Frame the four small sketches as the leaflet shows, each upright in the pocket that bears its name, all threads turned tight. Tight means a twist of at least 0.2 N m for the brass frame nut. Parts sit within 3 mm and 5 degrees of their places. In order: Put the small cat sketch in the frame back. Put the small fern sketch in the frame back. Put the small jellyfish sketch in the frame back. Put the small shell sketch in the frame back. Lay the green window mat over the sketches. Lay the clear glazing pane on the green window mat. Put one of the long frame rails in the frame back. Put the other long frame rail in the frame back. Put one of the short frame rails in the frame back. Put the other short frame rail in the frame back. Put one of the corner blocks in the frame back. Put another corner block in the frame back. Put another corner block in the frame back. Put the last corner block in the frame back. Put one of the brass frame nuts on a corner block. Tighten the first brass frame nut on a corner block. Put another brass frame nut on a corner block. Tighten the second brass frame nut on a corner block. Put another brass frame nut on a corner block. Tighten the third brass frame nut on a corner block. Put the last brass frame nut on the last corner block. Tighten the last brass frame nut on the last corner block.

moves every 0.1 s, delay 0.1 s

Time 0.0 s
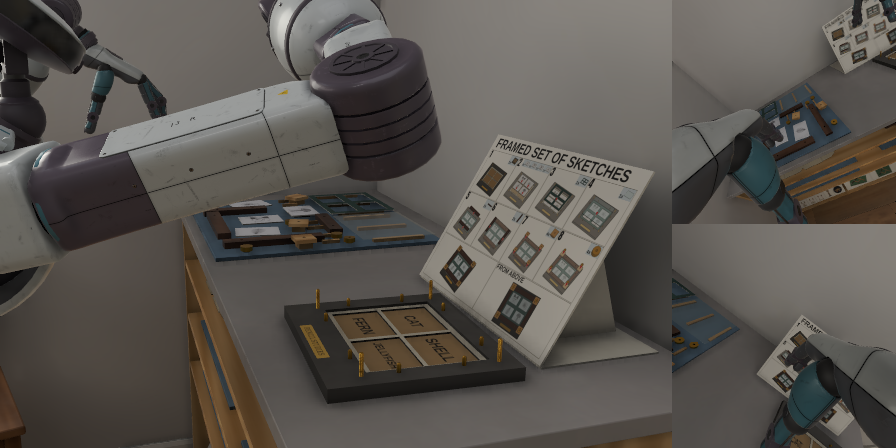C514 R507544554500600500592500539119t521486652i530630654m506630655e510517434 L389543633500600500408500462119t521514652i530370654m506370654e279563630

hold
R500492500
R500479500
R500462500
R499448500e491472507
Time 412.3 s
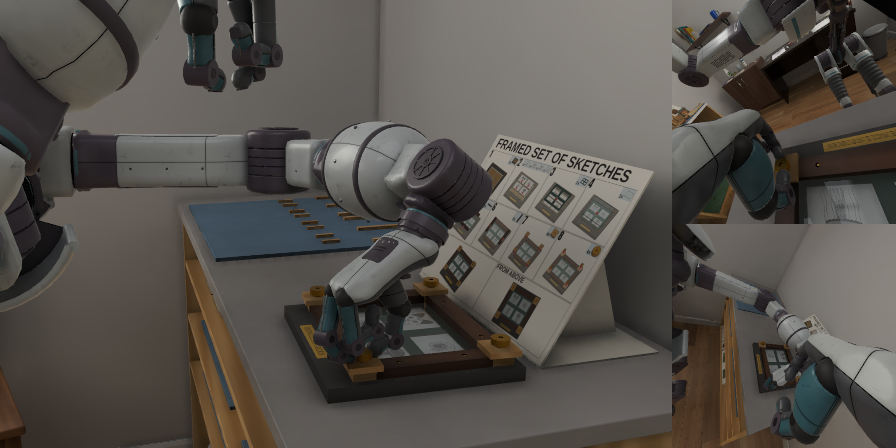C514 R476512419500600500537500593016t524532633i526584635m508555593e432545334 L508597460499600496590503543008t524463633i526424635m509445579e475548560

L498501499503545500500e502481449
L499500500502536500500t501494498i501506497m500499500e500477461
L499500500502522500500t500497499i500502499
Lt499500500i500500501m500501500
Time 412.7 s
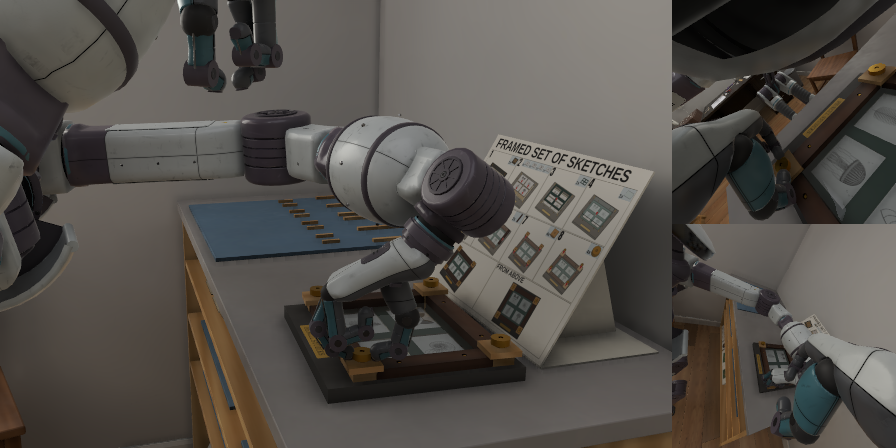C514 R476512419500600500537500593016t524532633i526584635m508555593e432545334 L507597459497600498600502492009t525463633i526424635m509444579e475541545

L500500500t499500500i500499500m500501500
Lt500501500i500499500
Lt500501500
Lt500503500i500498500
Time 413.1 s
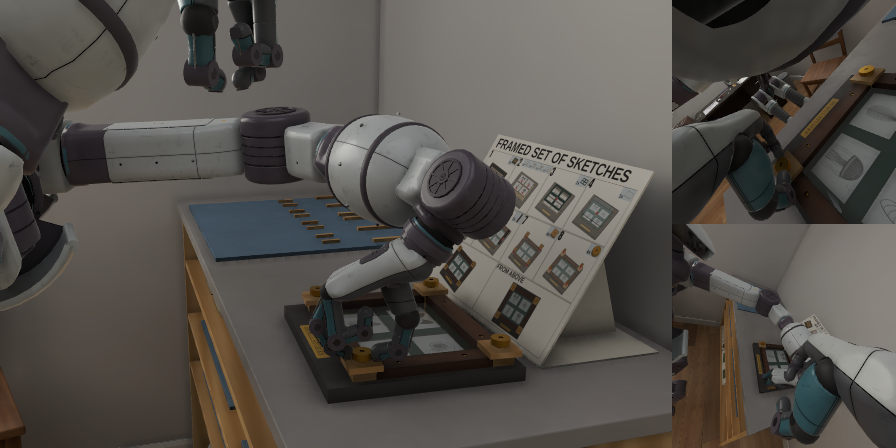C514 R476512419500600500537500593016t524532633i526584635m508555593e432545334 L507597459497600499600502491011t525464633i526422635m509445579e475541544

Lt499506500i499493500m500500503
Lt499506500m500500507
Lt500502500m500502509
Lt500498500i500499500m500501509
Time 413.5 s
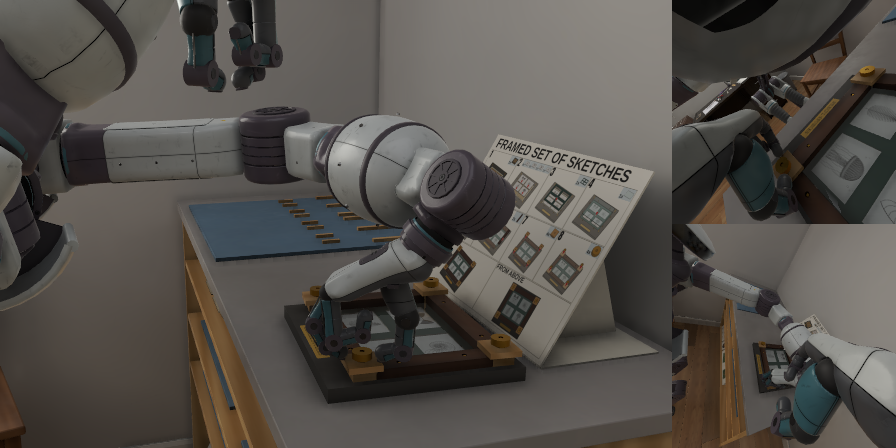C514 R476512419500600500537500593016t524532633i526584635m508555593e432545334 L507597459498600499600502491020t524470633i525415635m509446586e475541544

L501499500500489500500i500501500m499500506
L501498500500475500500m499499504e500500523
L502497502500461500500m500499502
L502496502500450500500e497497553
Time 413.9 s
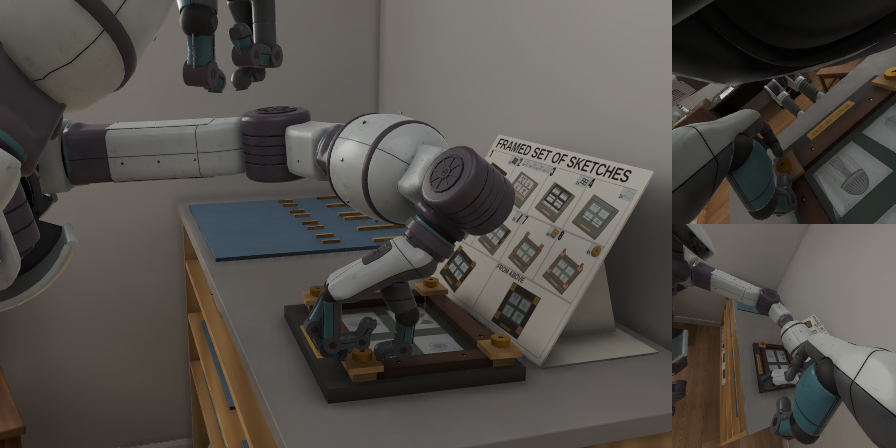C514 R476512419500600500537500593016t524532633i526584635m508555593e432545334 L507596459498600500597502524017t524468633i525416635m508446592e475541552

L502497502499445500500e493492562
L502498502498444499500
L502499503498445499500e485482562
L501498503497448500500e482468553
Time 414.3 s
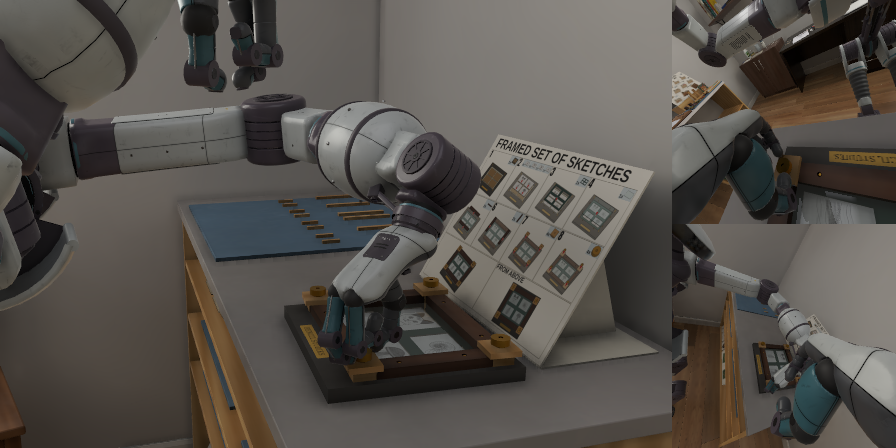C514 R476512420500600500537500593016t524532633i526584635m508555593e432545334 L508596460499600500549500587017t524468633i525416635m509446592e471535577

L500498502497453500500
L499499502497460499500e482453524
L499499502498465499500
L500499502499468499500e480436496
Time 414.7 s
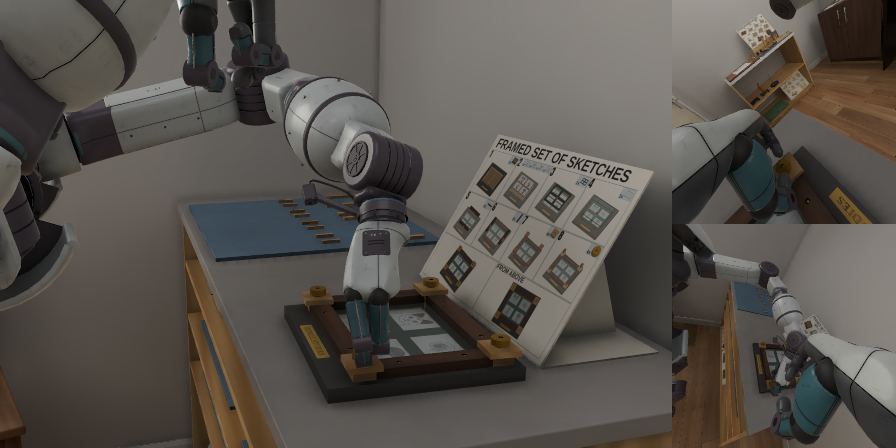C514 R476512419500600500537500593016t524532633i526584635m508555593e432545334 L508596461499600499489501599017t524468633i525416635m509446592e463514586

L500499501499473499500
L499499501499478499500e483449482
L500500501499479499500e484456479
L500500501500479499500e482454471
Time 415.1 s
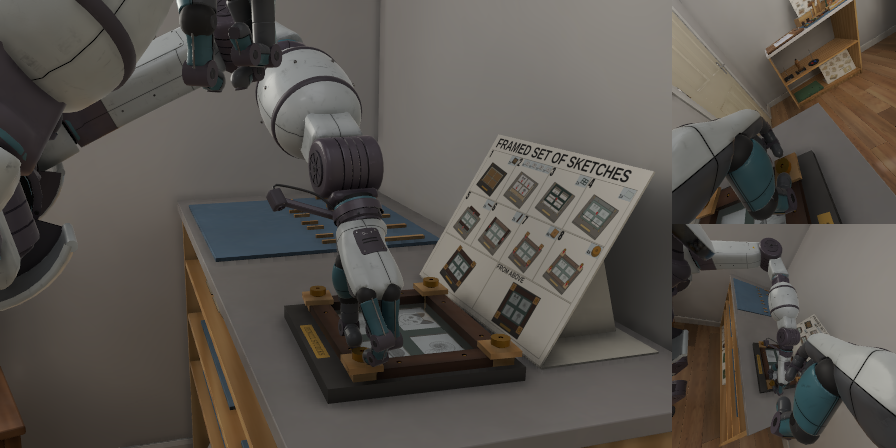C514 R476512419500600500537500593016t524532633i526584635m508555593e432545334 L508596461500600498454502589017t524468633i525416635m509446592e456492579

L500499501500480499500e480454465
L499499500500480499500e481460466
L499499501500480500500e488475476
L499500501500480500500e497493490
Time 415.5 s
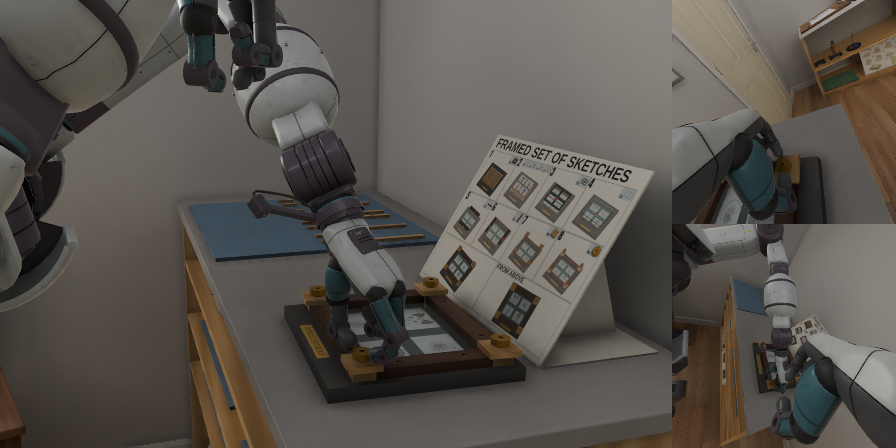C514 R475512419500600500537500593016t524532633i526584635m508555593e432545334 L507596461500600498430501571017t524468633i525416635m509446592e450477566

L500501501500480500500e505507502
L500500500500480499500e509515507
L500499500501475499500e513521508
L498500500501467500500e520532504
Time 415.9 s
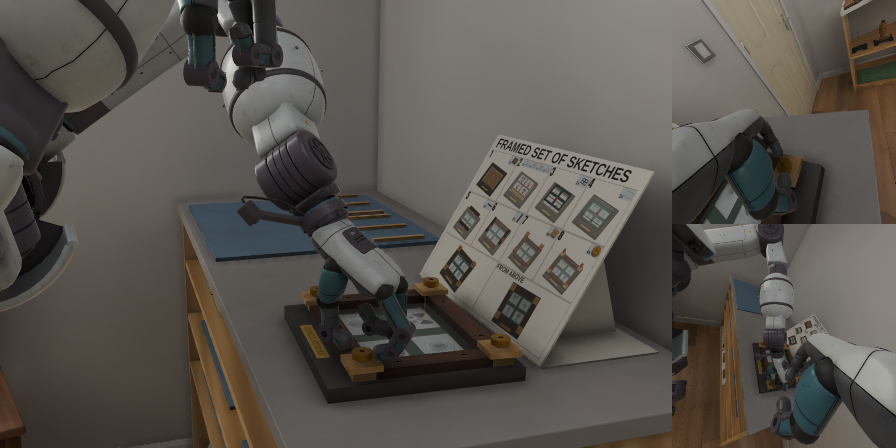C514 R476512420500600500537500593016t524532633i526584635m508555593e432545334 L507596462500600498411501545017t524468633i525416635m509446592e453482569

L498500500501460500500e525540497
L498501500501456499500e529549488
L498502499501454500500e530555480
L498503499501456500500t500498500i500503500e529561475
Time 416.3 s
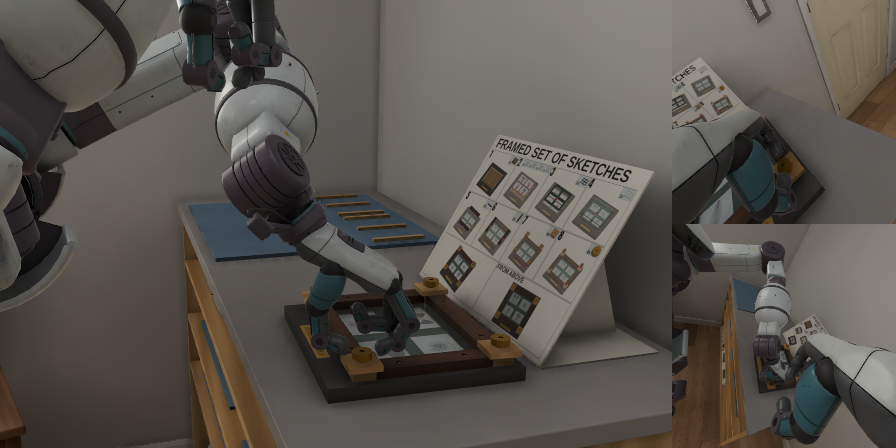C514 R476512419500600500537500593016t524532633i526584635m508555593e432545334 L507596462501600498401500484017t524468633i525416635m509446592e465503566

L498505498502462500500t500494500i501507500e525562474
L498505499503472500500t500491500i500505500e517549478
L498504500502486501500t500491500i500505500e508526487
L498503500t500502500i500501499
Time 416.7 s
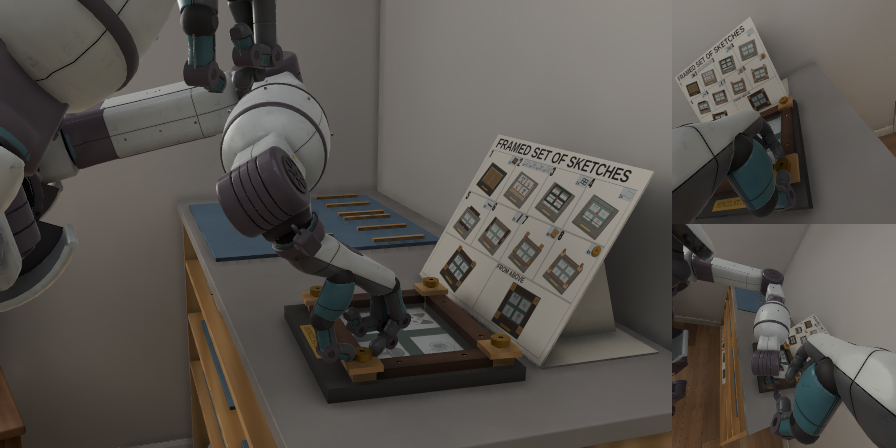C514 R476512419500600500537500593016t524532633i526584635m508555593e433545334 L507597462501600499416500445009t523462633i526421636m509446592e472522559

Lt501501499i501505498m500500498
Lt501497497i501508496m500501496
hold
L499501499501500500500t501493497i502508497m500500496
